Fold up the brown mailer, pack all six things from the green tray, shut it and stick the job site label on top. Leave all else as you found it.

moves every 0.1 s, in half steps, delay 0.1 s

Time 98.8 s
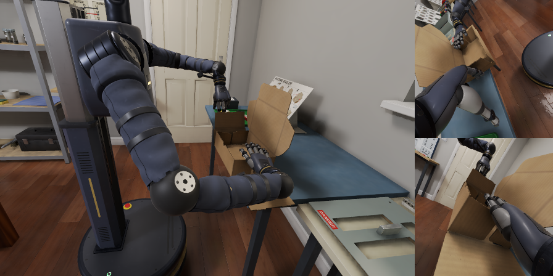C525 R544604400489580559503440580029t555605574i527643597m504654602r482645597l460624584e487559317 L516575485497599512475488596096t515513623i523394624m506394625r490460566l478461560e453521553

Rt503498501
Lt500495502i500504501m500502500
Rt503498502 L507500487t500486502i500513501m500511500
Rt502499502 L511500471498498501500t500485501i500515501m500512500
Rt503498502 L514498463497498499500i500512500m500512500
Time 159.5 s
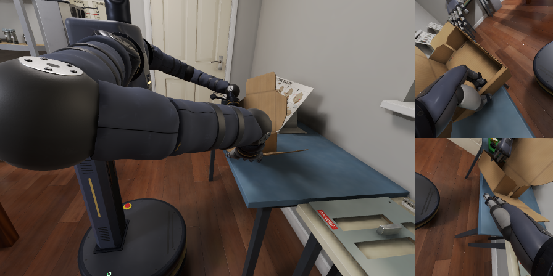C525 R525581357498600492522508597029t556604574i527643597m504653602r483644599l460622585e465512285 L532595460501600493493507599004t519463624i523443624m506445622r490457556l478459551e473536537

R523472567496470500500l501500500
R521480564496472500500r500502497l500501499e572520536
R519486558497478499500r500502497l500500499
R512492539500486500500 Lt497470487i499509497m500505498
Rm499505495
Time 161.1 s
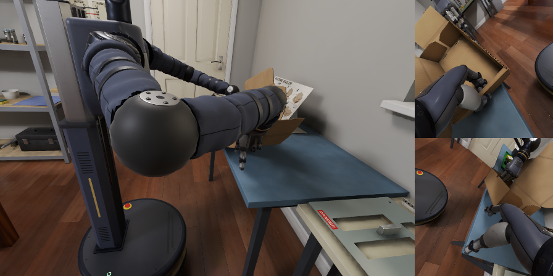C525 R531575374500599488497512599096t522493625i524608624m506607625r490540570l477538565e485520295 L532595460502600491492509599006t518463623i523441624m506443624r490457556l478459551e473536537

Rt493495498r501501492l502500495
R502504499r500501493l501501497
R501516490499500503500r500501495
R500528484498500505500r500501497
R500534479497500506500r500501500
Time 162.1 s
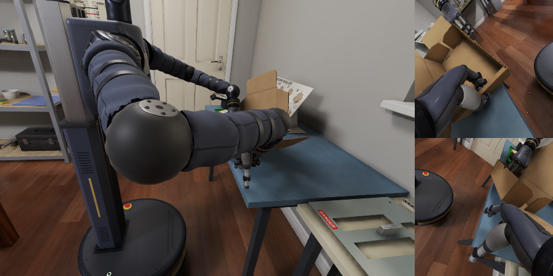C525 R530587367492599488497512599096t515488623i524606624m506606625r490541563l478539559e483522294 L532595459501600492492508599005t518461623i523440625m506443624r490457556l478459551e473536537

R501536486498500508500r500500502
R499534487497500506500r500499501
R498532488497500506500r500499501
R499530489499500507500
R500528491499500507500
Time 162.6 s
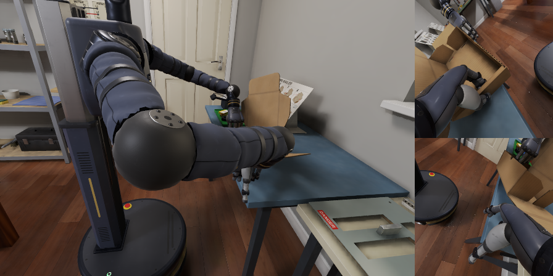C525 R530596362485598485496514599096t515488623i524606624m506606625r490541566l479539559e484525296 L532595459501600492493508599005t517460623i523439625m507442624r490457556l478459551e473536537

R500526491499500507500
R502516495 Lt496476488i498515495m499511495
R502506499498500501500
hold
hold
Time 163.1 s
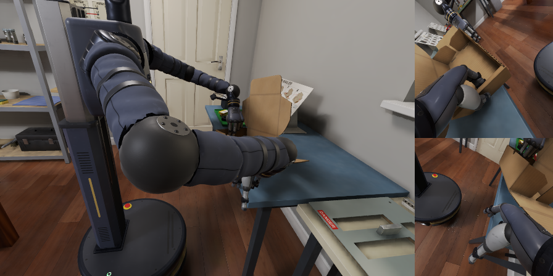C525 R530601361481597485496514599096t515488623i524606624m506606625r490540566l479539559e485528297 L532595459501600492493508599004t516460623i522439625m506442625r490457556l478459551e473536537

hold
hold
hold
R501498502
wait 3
R478494494 L496514505504500503500
R458488487 L496512502506500503500
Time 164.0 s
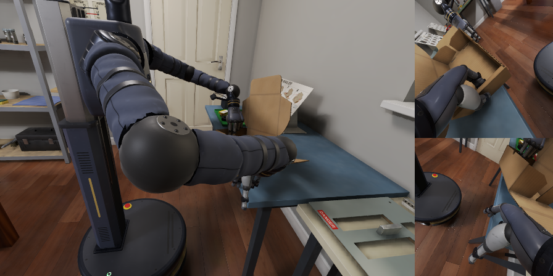C525 R530600361481597485496514599096t515488623i524606624m506606625r490540566l479539559e485527297 L532595459501600492493508599004t516460623i522439625m506442625r490457556l478459551e473536537

R457488476501504497500 L496512502511502503500
R467490466501508497500 L498512501512502505500
R485494456502514495500 L499512498512500505500
R501496449502518492500 L499512498514500504500t497478489m499513493
R508498445502520492500 L499512498512500505500
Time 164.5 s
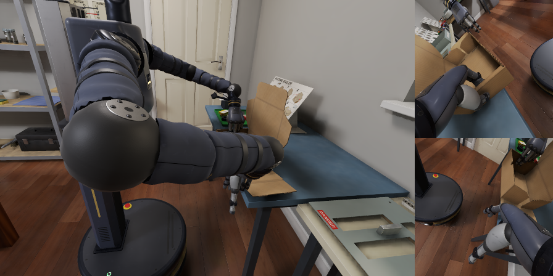C525 R521597352484598487504514599096t515488623i524606624m506606625r490540566l479539559e471519288 L532594458499600500492499600004t515459622i522439625m506441625r490456556l478459551e477534535

R510498444502520492500 L501512497512500505500
R508498445501520490500 L501510497512500505500
R508498445501522490500 L501510497512500505500
R510500444501520490500 L503510496512500505500
R510500444501520490500 L502508495514502504500e521488484
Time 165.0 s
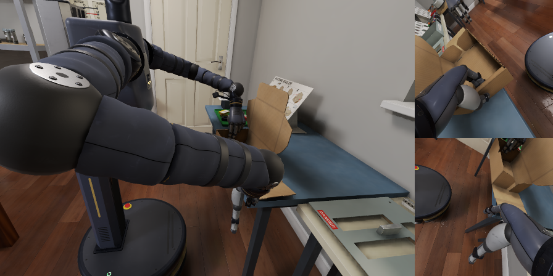C525 R523597336491599491525510596096t515488623i524606624m506606625r490540566l479539559e461511285 L532595458495599511492489599004t515460622i522440625m506442624r490457556l478459551e481532531

R508498445502520492500 L502508495514502504500e521486484
R509498450502518492500 L503508494511500503500
R506500469502512495500 Lt498475489i499512495m500510495
R503500489 L499508498503500501500
L500508500
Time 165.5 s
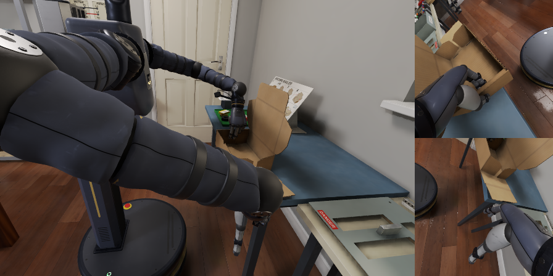C525 R525596325497600494539507592096t515488623i524606624m506606625r490540566l479539559e456507283 L533594457493598518493481598004t515462623i522441625m506443624r490457556l478459551e485530529

hold
Lt499474488
Rt517510503i500506498m500503500r500500501
Rt548538497i501514493m500512497r500498515l500499506 L500508500501502502500
Rt560569479i502528482m499528492r496523547l496508530
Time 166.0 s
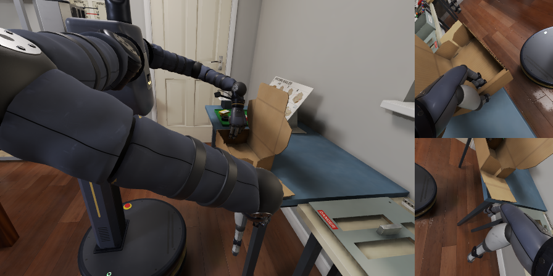C525 R525596325497600494539507592096t524492624i524609623m506608625r490540566l479539560e456507283 L533594457493598519493481598004t515462623i522441624m506443624r490457556l478459551e485530529

Rt539589459i502528480m499536484r493574549l488542544
Rt497583454m498529484r492605514l479573527
Rm499519485l483571500
Ri500503496m499510490r499539478l492544484
Rt490507496i500503496r500509491l499518486
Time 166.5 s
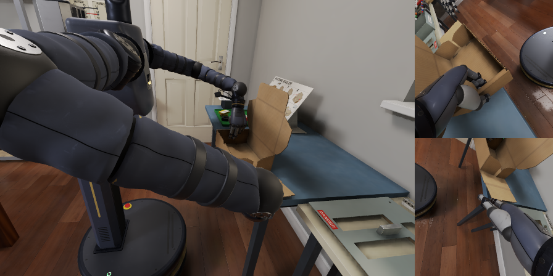C525 R525596325497600494539507592029t560601576i526640602m504651604r482642600l459615593e456507283 L533594457492598519493480598004t515462623i522441624m506443624r490457556l478459551e485530529

Rt495503499r500503497l501508493 L500500500500500500500
hold
Rl501502498 Lt500474488
L500502500
Rt501500500 Lt500478490i499510496m499509495
Lt500491497i500504499m500504499
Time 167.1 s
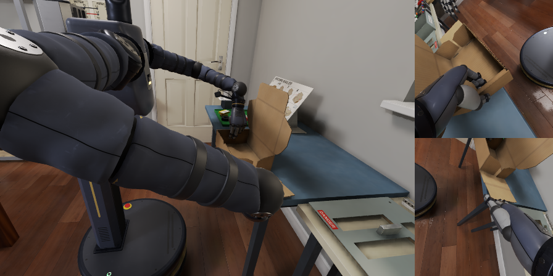C525 R525596325497600494539507592027t555604575i526639602m504653602r482645597l460623585e456507283 L533594457493598519493481598004t515461623i522441624m506442624r490457556l478459551e485529529

Lt500501500i500499500m500499500
Lt500502500i500498500m500498500
Rt498501500 Lt499503500i500497500m500497500
Lt499503500i500496500m500496500
Lt499507500i500494500m500494500r500502503l500500502
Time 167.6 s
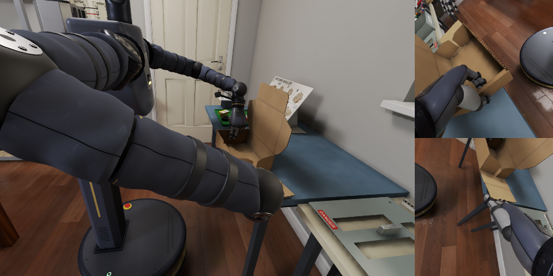C525 R525596325497600494539507592027t556604575i526639602m504653602r482645597l460623585e456507283 L533595457492598519493480598012t515465623i522437625m506439624r490457556l478459551e485530529

Rt500500499 Lt500507501i501496501m500495501r500501503l500501503
Rt501500500 Li501499501r500502506l501502506
hold
Li501501500r500500504l500500503
Lr500500504l500500502
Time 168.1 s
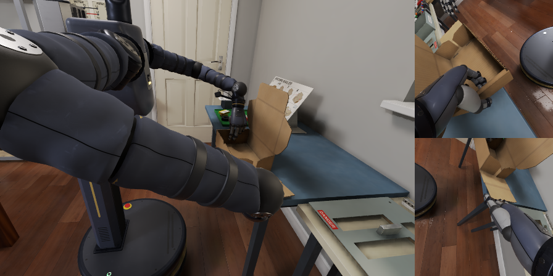C525 R525596325497600494539507592027t556604574i526639602m504653602r482645597l460623585e456507283 L533594457493598519493481598023t515472624i523434626m506434625r490459562l478461557e485529529

Rt499500500
L498496505498492496500r500500504l501501502
L499490510493484492500r500501504l501500501
L498486513485482490500r500501504l501500501
L497488511478486489500r500502503
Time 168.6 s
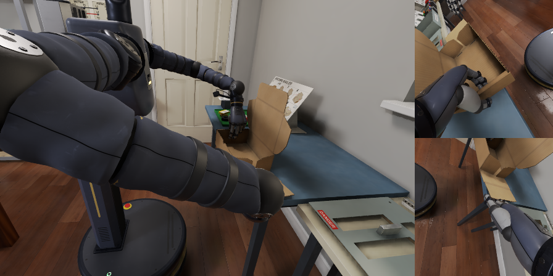C525 R525596325497600494539507592027t555604574i526640602m504653602r482645597l460623585e456507283 L533593458496599513483486598023t515472624i524434625m506434625r490459567l479461559e481529533

L498494508475492491500r500501500
L499498507471498493500r500500498
L499502507469500494500r500500498
L498504508471500493500
L498512505481500495500r500500499
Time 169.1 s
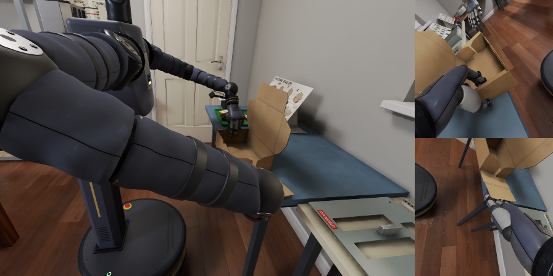C525 R525596325497600494539507592027t555604574i526640602m504653602r482645597l460623585e456507283 L533592459503599487480513597023t515472624i524434625m506434625r490460567l479461559e470536540

L499522503
L500518500498500501500
R500502500
hold
Lr500499501
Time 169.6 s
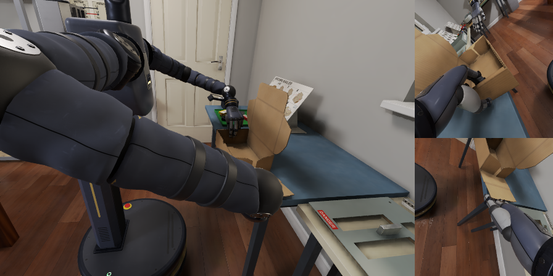C525 R525596325497600494539507592027t555604574i526640602m504653602r482645597l460623585e456507283 L533594459505598483480518596023t515472624i524434625m506434625r490460565l479461559e468538540

Lt500497500i500503500m500503500
Ri501503496 L499516503t500495500i500505500m500505500r500500501
L499522503t500495500i500505500m500505500
L499528503t500495500i500501500m500500499
L497532504t500496500m500499500
L497532504t500496500
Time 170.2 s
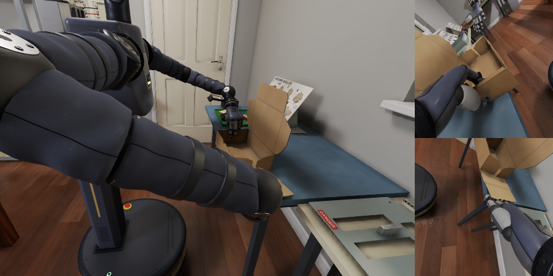C525 R525596325497600494539507592027t555604574i527640602m504653602r482645597l460623585e456507283 L533594459506598482481519596014t515467624i524438626m507438626r490460564l479461559e468538540

Lt500496500
Lt500496500
Lt500496500
Lt500496500
Lt500498499i500502499m500502499
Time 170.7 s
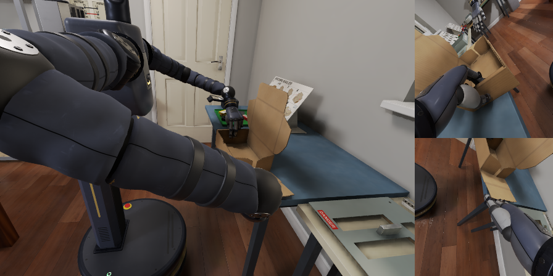C525 R525596325497600494539507592028t555604574i527640602m504653602r482645597l460623585e456507283 L533594459507598482481519596010t515462625i524437626m507436626r490460564l479461559e468538540

Lt501487495i499508498m499507497r500500501l500500499
Lt503474487i498514495m499514494r500499498l500500497
Lt505462478i496520492m499519491r500499497
Lt505463478
Lr500499498l501499498
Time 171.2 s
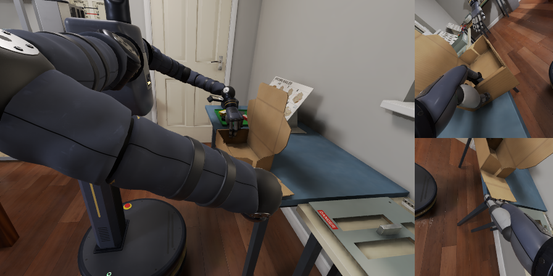C525 R525596325497600494539507592028t555604574i527640602m504653602r482645597l460623585e456507283 L533594459507598483481518596003t515459624i522440625m507440624r490458561l478461557e468538540

L497528504r500499498l501499498
R505516502504500498500 Lr500499498l501499498
R506544503513500495500 L497528504r500500498l500500498
R508560507517500493500
R514556513517500493500 Li499519492l500500498
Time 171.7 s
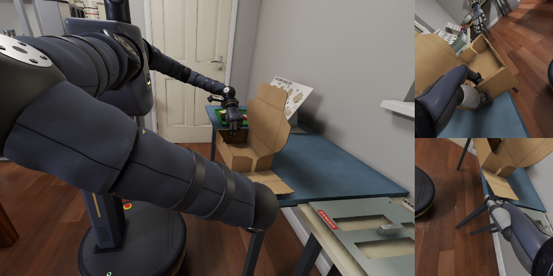C525 R525602325500600500539500592028t555604574i527640601m504653602r482645597l460623585e457508284 L533594459506598483481518597003t515459624i521440625m508440624r490455559l479460554e468538540

R516542525513498495500
R520526537510496497500
R521512543505496497500 Li497518492r500501499l500499499
R524502544504494498500
R523486542500492500500
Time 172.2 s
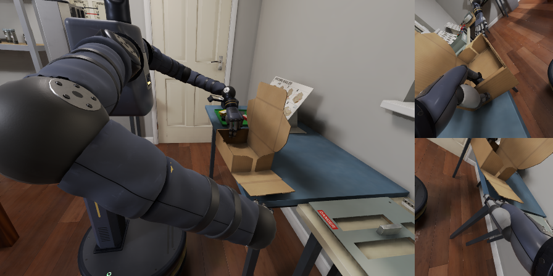C525 R530610334504599510536489593028t555604574i527640601m504653602r482645597l460623585e464516286 L533594459506598483481518597003t515459624i523441625m508441624r489455559l478459552e468538540

R521466534496492502500i500503496
R516452530492492502500m500499501
R512448525489492504500
R508446523487492505500
R508446523487492505500m501501500
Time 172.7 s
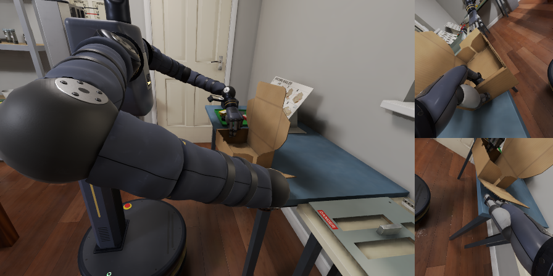C525 R534598343501600503528497596027t555604574i526640601m504652603r482645597l460623585e467516286 L533595459506598483481518596003t515459624i522441624m508441624r489455558l478459552e468538540

R505460518490494503500 Lr500501499l500499499
R505482509
hold
Rm500499501
hold
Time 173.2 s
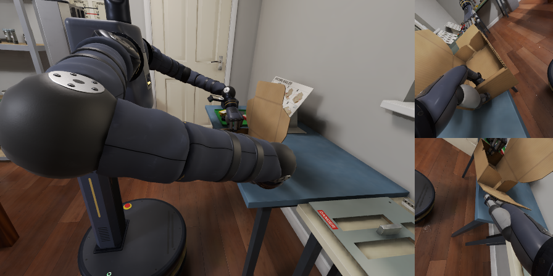C525 R534592345499600498526502597028t555604574i526640601m505653603r482645597l460623585e467515286 L533595460506598483481518596003t515459624i522441624m508441623r489455557l478458551e468538540

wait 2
R505502502m500501498
R505504502
Rm500502497
R503502501
hold
R502504499
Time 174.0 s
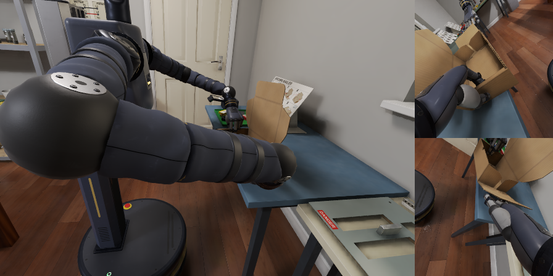C525 R534592345499600499526501597028t555604574i526640601m504653602r482645597l460623585e468515287 L533595460505598483481518596003t515459624i522441624m508441623r489455557l478458551e468538540

R501522493504502500500
R500540484510506497500
R500548479511508496500
R498548480511506496500
R497548481510506497500 L497524499
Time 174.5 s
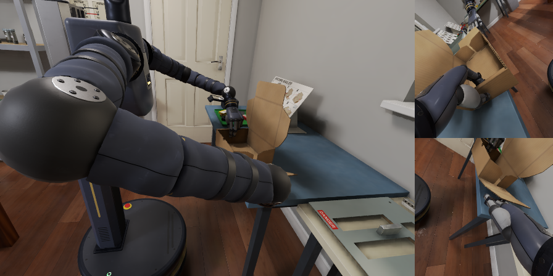C525 R534601341502600507530493595028t555604574i526640601m504654601r482645597l460623585e466517286 L533595459505598483481518596003t515459624i522441624m508441623r489455557l478458551e468538540

R496546480508508498500m500500501 L498520501
R493542479506508499500 L498512501e504494500
R489536481504506498500 L499504503500502504500e504494500
R491520489m500499500 L499504503
R497506495
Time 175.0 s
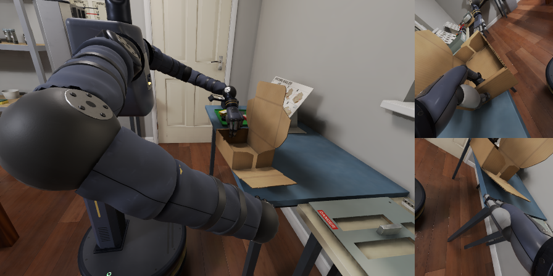C525 R532611337504599511535488593028t555604574i526640601m504654602r482645597l460623585e466518286 L533594460504599483482517597003t515459624i522441624m508441624r489456557l478458551e469537540

R500500500
L498504501
hold
hold
R498500501
R498498501
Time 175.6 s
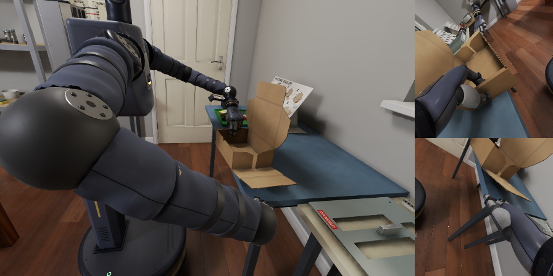C525 R532611336504599511535488593028t555604574i526640601m504653601r482645597l460623585e466518286 L533594460504599483481517597003t515459624i522441624m508441624r489456557l478458551e469537540

hold
hold
hold
L498502501t502480491i499509496m498508496
L498500501t500499500i500501500m500501500
Lt500501500i500499500m500499500
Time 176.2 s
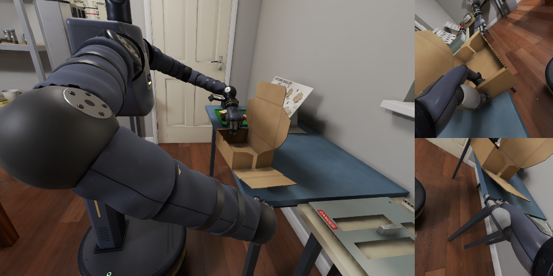C525 R531611337504599511535488593028t555604574i526640601m504653601r482645597l460623585e465518286 L533594460504599483481517597004t515460624i522440624m507441624r489456557l478458551e469537540

L500494500t500502500i500498500m501497500
L499472498t500503500i500497500m501496500
L499448498t500510500i500494500m500494500r500500502l500501501
L500438496t500511500i501493501m499495501r500503505l501502505
Ri500503496 L503442485501500502500t500508500i501497500m499499501r500502504l500502504
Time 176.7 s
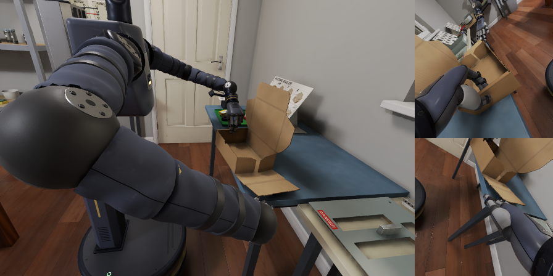C525 R531611337504599511535488593028t555604574i526640601m504653601r482645597l460623585e465518286 L533587460503599483481517597017t515467624i522435625m508435624r489456558l478459551e469535541

L509460454506500503500t500503500i501501500m499501501r501504505l501502506
L513482424511500503500r501502503e560480460
L515502412514500501500m499500500r500502503l501500504
L513516415513500502500r500500502l500500502
L508540436508500502500r500500502
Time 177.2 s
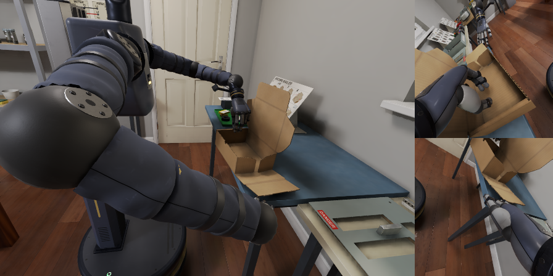C525 R531611336504599511535488593028t555604574i526640601m504653601r482645597l460623585e465518286 L536581443501600492481508598023t515472624i524434625m506435625r490460564l479461558e480530533

L506562462504500500500l500500501
L504576477
L502576483e504534477
L500560488
L500542496
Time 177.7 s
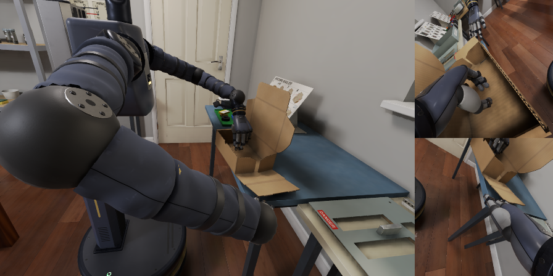C525 R531611337504599511535488593028t555604574i526641601m504653601r482645597l460623585e465518286 L537598434500600495481505598023t515472624i524434625m506434625r490460566l478461560e487537523

L500534500
L499528503
L496524502t499499500
L498524501
Lt499500501
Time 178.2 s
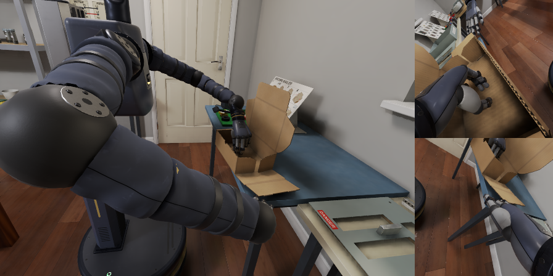C525 R531611337505599511535488593028t555604574i526641601m504653601r482645597l460623585e465518286 L537602434501600495481505598022t516472624i524434625m506434625r490460566l478461560e487540521

L498524501t498500501
R504502500
R521502493501494502500
R542500488501488502500
R547500502500488500500 Lt497500500
R541496521498490501500e531516515
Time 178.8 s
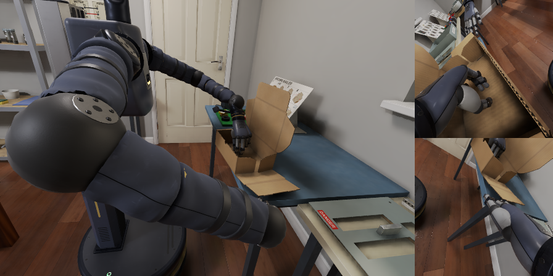C525 R535611335504599512531488594028t555604574i526641601m504653601r482645597l460623585e468521287 L537602434501600496481505598022t516472624i524434625m506434625r490460566l478461560e487540521

R527480528496492502500e524502510 L496524502498500501500
R518460529494494501500m500499502e510486501
R508450527490494503500
R506446524489494504500 Lt497499501
R506446524488492502500m500501499 L499524503
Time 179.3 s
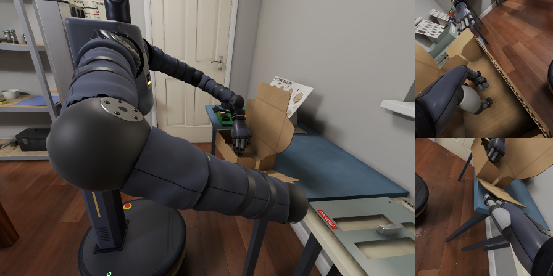C525 R541602342501600506524494597027t555604574i526641601m504652604r482645597l460623585e473520289 L537602434501600496480504598023t515472624i524434625m506434625r490460566l478461560e487540521

R507446526488490502500 Lt497499501
R506446531489490504500m500502498
R507448537490488503500m500502498
R508450544492484502500i501503497m500502498 Lt496500500
R508454548494482501500i501503496m500502497
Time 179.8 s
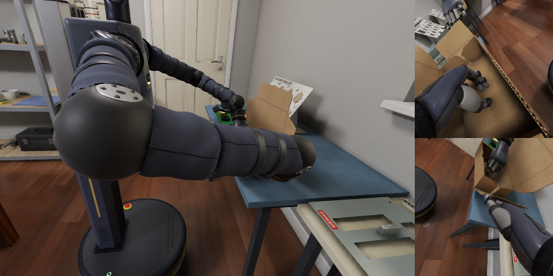C525 R542587350500600495514505599028t555604574i526641601m504652603r482645597l460623585e478518291 L537602434501600496480504598022t515472625i524434625m506434625r490460566l478461560e487540521

R505462554494482501500m500502497
R505468559496482500500i500501498m500504495
R504474562496482502500m500502497
R504478562496482502500e546502529
R504484562496482500500m501502497e543498529
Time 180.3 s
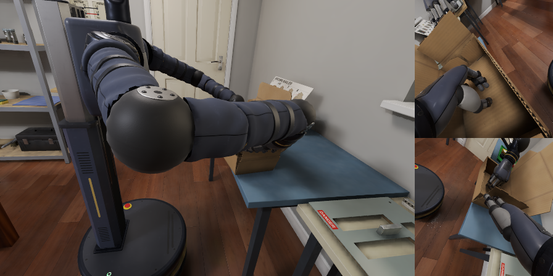C525 R542577365500599490496510599029t555604574i527643597m504654602r482645597l460623585e488519297 L537602434501600496480504598022t515472625i524434625m506434625r490460566l478461560e487540521

R503490555497486499500m501502498
R503496535498492501500m501501499
hold
Lt496500499
Rm501502497
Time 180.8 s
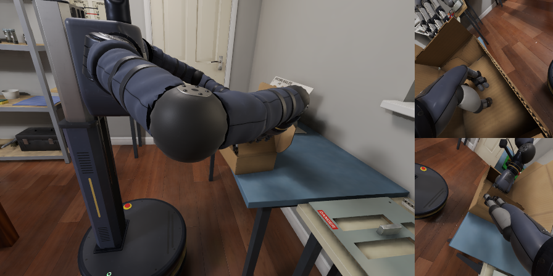C525 R543574374501599488488512598029t555604574i527643597m504652603r482645597l460623585e494519301 L537602434501600496480504598022t515472625i524434625m506434625r490460566l478461560e487540521

Rm500501499
Rt511492504i500496505m500499501r500498502 Lt496500500
Rt523467521i499484516m501488511r501476518l501492508
Rt515437538i498475521m502476517r504425518l506458519 Lt496500501
Rt481414546i497468522m502462520r507401483l515424501
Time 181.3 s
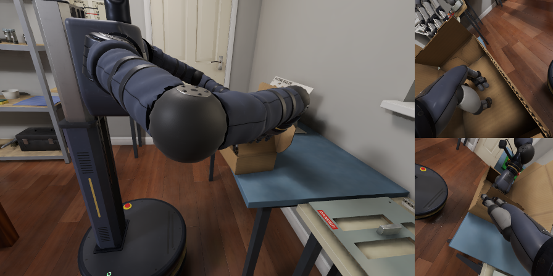C525 R543574374501599488488512599034t566596579i527639602m504650605r482640603l460621587e494519301 L537602434501600496480504598023t515472624i524434625m506434625r490460566l478461560e487540521

Rt442412531m501466512r507422454l517427469
Rt448441513i499486506m501478505r504466454l507457458
Rt464469499m500488501
Rm500494500r501499493l504500493
R504502503500498500500t493504500i500497500m500494500r500501495l502500497
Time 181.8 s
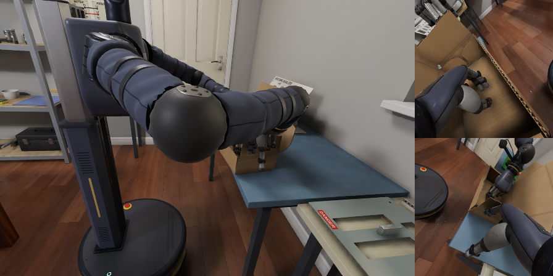C525 R543575374501599488488512599096t522492624i523603625m506606625r490539571l477539563e494519301 L537602434501600496480504598022t515472624i524434625m506434625r490460566l478461560e487540521

R509500516503496501500t497515501i500490500m500489500
R512498530505494502500t498516501m500487500
R513498536505492502500t499513500m500488500 Lt496500501
R514498538504492500500t500512500i501493499m500488500
R513500536505492502500t500507500i500490500m500488500
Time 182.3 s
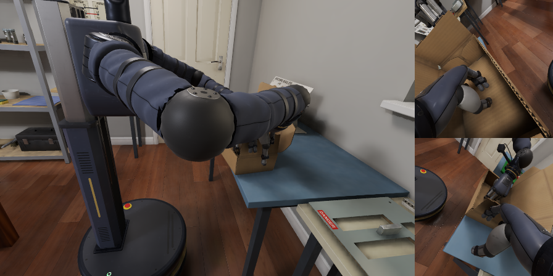C525 R544574380501600491484509598070t515505624i523592626m506590625r490540566l479539560e497520304 L537602434501600496480504598022t515472624i524434625m506434625r490460566l478461560e487540521

R512504534506492503500t500506500i500489500m500495500
R513508532508494502500t500504500i500495500m500495500
R512510530508496502500i500496500
R511510528508496502500t500501500i500499500m500498500l500500499
R511510528510494501500t501510499i500493499m500495499r500500498l500500498
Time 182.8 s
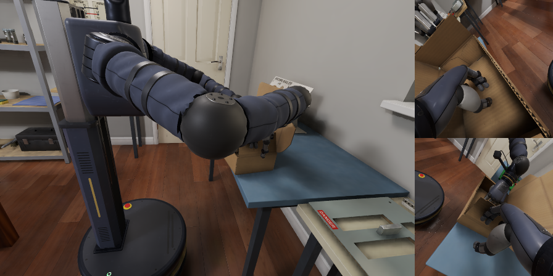C525 R546575390500600498477502597049t515515624i524580626m506577625r490540566l479539560e503524311 L537602434501600496480504598022t515472625i524434625m506434625r490460566l478461560e487540521

R512512530511494503500t501520496i499489498m500492498r500500497l501500497 Lt496500499
R512514530511496503500t499500500i500499500m500504501r500500501l500501500
R508518523514498504500t499493501m500509502r500500502l500500501e502514508
R506522515519498505500m500513503r500500502e497516504 Lt496500500
R504522511519500505500m500510501
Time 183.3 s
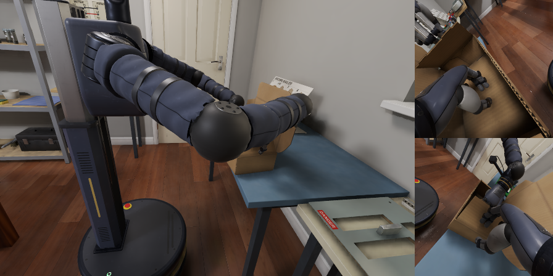C525 R548577396498600509473491596037t515521624i523575625m506572624r490540566l479539559e505527314 L537602434501600496480504598022t515472624i524434625m506434625r490460566l478461560e487540521

R504522511519500505500i500503500m500507501
R504522511519500505500i500504500
R506524511519500505500
R505524509517500506500
R504524507517500506500
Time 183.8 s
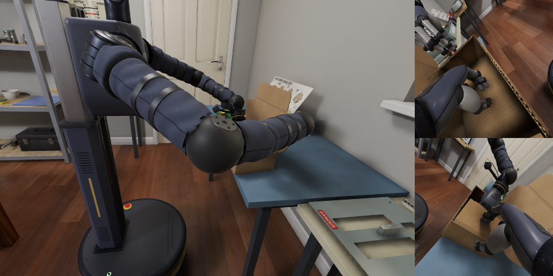C525 R548582400493596527474472592048t515516625i523578625m506580625r490540566l479539560e503534315 L537602434501600496480504598022t515472624i524434625m506434625r490460566l478461560e487540521

Ri500499500m500502501
Lt496501501
R503506501m500500501
R503506501
Rm500499500
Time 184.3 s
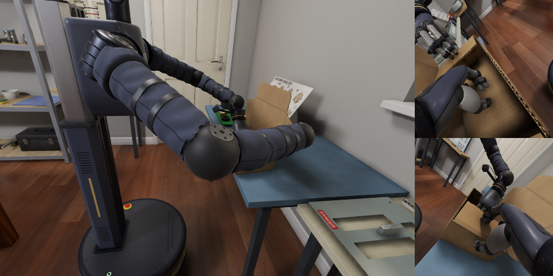C525 R548584401491593535474464590048t515516625i523578625m506581626r490540566l479539560e502537315 L537602434501600496480504598022t515472624i524434625m506434625r490460566l478461560e487540521

hold
R503508501497500499500t500505500i500495500m500494500
R504518503486500496500m500494500
R503528501477500495500t500505500
R504530495479500495500t500504500i500496500m500494499
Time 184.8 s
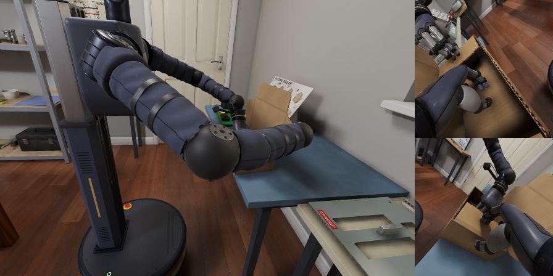C525 R548586401492595531474468591042t515519625i523574625m506578626r490540566l479539560e503537316 L537602434501600496480504598022t515472624i524434625m506434625r490460566l478461560e487540521

R508528489485500497500t500504500i500496500m500494499
R508526482487500498500t500504500i501500500m500498499
R508522482492500498500t500505500
R508516486t500505500
Rt500505500i500499500m500499500 Lt496502500
